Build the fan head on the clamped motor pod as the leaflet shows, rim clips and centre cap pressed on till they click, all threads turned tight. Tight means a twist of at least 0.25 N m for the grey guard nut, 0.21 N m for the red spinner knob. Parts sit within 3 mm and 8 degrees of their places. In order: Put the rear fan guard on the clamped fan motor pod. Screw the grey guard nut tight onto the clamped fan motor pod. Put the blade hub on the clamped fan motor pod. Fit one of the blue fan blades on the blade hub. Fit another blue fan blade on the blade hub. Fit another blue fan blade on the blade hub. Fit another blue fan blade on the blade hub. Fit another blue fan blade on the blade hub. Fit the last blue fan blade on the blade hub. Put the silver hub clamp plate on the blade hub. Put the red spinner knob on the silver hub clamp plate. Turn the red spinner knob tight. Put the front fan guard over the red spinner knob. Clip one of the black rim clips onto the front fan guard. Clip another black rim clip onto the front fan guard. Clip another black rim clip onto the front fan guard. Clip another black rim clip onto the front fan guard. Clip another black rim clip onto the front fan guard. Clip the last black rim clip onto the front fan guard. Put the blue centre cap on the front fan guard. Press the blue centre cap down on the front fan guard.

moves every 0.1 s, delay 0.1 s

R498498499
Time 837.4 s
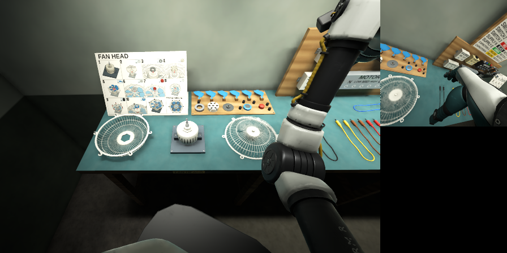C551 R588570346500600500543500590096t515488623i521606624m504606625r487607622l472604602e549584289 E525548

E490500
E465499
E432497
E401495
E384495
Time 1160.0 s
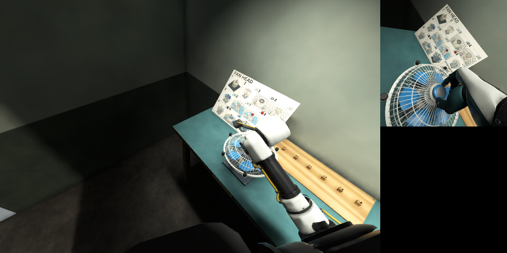C546 R563630352501600498542502591002t517536620i517563626m506543567r491540560l479540554e581620266 E485546

R497466499t498468503i498528499m500500503r499501505l500500502
R497478499t498466506
R498488499t498472503m500500506r500500506
R499494500t499489501i500507499m500500505r500500502l500500502
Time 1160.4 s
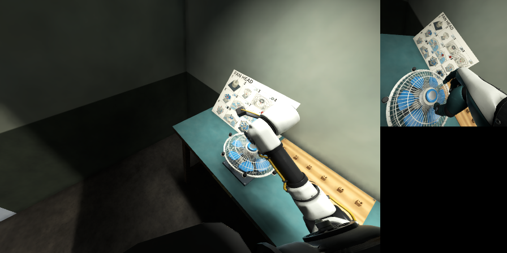C546 R563620351501600497543502590046t515505624i515590625m506543570r490541564l479539556e585616272 E485546

Rr500500502
Rr500500501l500500502
Rl500500502
hold
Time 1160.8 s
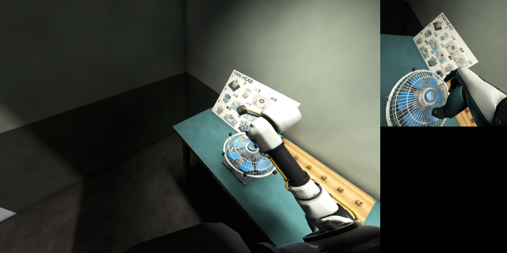C546 R563620351501600497542502591051t515501625i515591625m506543574r490540566l478539558e585616272 E485546

hold
hold
hold
hold
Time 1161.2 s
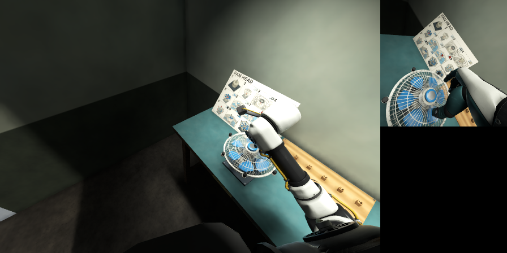C546 R563620351501600497542502591051t515502625i515591625m506543574r490540566l478539559e585616272 E485546

hold
hold
hold
hold
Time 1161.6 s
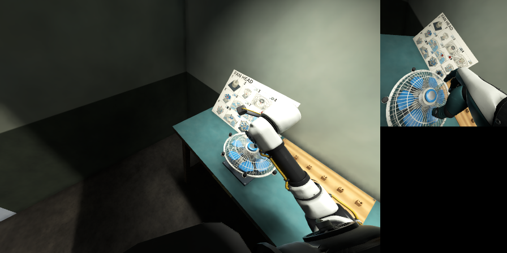C546 R563620351501600497542502591051t515502625i515591625m506543574r490540566l478539559e585616272 E485546

done
